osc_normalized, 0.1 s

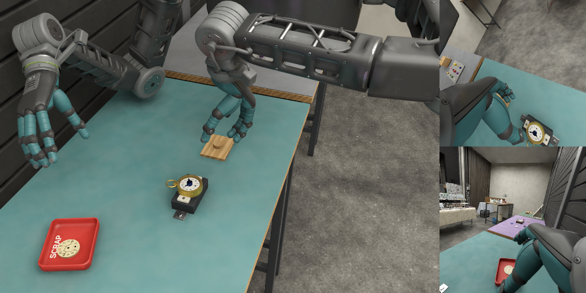R 467 -273 166, 19 50 -84, 95 10 28, 96, tips 15 -12 123, 21 106 124, 4 106 125, -13 107 122. L 317 -35 139, 32 -32 -89, 81 -40 43, 70, tips 15 -4 124, 24 -89 125, 6 -89 125, -10 -40 66. Base. Camera 956 187 660, -73 -26 -63, -33 94 0

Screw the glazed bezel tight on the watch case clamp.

[0.000, 0.000, 0.000, 0.000, 0.000, 0.000, -1.00, 0.000, 0.000, 0.000, 0.000, 0.000, 0.000, 0.000, 0.000, 0.000, 0.000, 0.000, 0.000, -0.025, 0.025, 0.024, -0.081, -0.005, 0.086, -0.46, 0.000, 0.000, 0.000, 0.000, 0.000, 0.000, 0.000, 0.000, 0.000, 0.000, 0.000, 0.000, 0.000, 0.000, 0.000]
